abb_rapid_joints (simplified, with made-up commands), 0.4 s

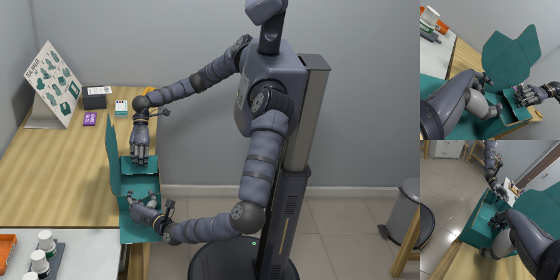R joints 34 36 -51 94 86 -62 -59, 459 -75 870, 0 17 -99, -1 98 17, 58, tips 15 11 125, 21 83 126, 4 84 125, -12 83 122, -27 82 111. L joints 23 52 -72 84 33 37 98, 463 142 873, 5 -99 -9, -100 -5 -5, 32, tips 24 -16 123, 24 -81 126, 5 -44 75, -10 -40 66, -21 -39 60. Torso joints 772. Base. Camera 396 1326 1880, -11 -83 -54, -99 9 7
T_ROB_R: MoveAbsJ [34.1,35.8,-51.0,93.5,86.4,-62.2,-58.8], v10, fine, tool0;
T_ROB_R: g_MoveTo 58.0;
T_ROB_R: Set_thumb [14.9,10.6,124.6];
T_ROB_R: Set_index [20.8,83.2,125.7];
T_ROB_R: Set_middle [3.6,83.9,124.9];
T_ROB_R: Set_ring [-12.5,83.2,122.0];
T_ROB_R: Set_little [-26.8,82.2,111.0];
T_ROB_L: MoveAbsJ [22.9,51.6,-71.7,83.9,32.7,37.0,97.7], v10, fine, tool0;
T_ROB_L: g_MoveTo 31.6;
T_ROB_L: Set_thumb [24.1,-15.7,122.5];
T_ROB_L: Set_index [24.1,-80.8,125.9];
T_ROB_L: Set_middle [5.3,-43.7,75.0];
T_ROB_L: Set_ring [-9.7,-40.2,66.1];
T_ROB_L: Set_little [-21.0,-39.0,59.6];
Set_torso [772.4];
Set_base [0.0,0.0,0.0];

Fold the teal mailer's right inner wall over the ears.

T_ROB_R: MoveAbsJ [34.4,35.5,-51.1,92.9,86.4,-62.4,-58.8], v10, fine, tool0;
T_ROB_R: g_MoveTo 56.1;
T_ROB_R: Set_thumb [15.1,9.9,124.5];
T_ROB_R: Set_index [20.8,82.2,124.7];
T_ROB_R: Set_middle [4.6,80.9,124.9];
T_ROB_R: Set_ring [-12.5,83.0,122.0];
T_ROB_R: Set_little [-27.8,85.3,110.0];
T_ROB_L: MoveAbsJ [23.2,50.8,-72.9,81.7,32.0,36.8,98.6], v30, fine, tool0;
T_ROB_L: g_MoveTo 30.7;
T_ROB_L: Set_thumb [-2.0,-15.3,120.0];
T_ROB_L: Set_index [25.8,-78.2,124.9];
T_ROB_L: Set_middle [5.3,-43.8,75.1];
T_ROB_L: Set_ring [-9.8,-40.3,65.7];
T_ROB_L: Set_little [-21.2,-39.4,59.1];
Set_torso [771.4];
Set_base [0.1,0.0,0.0];
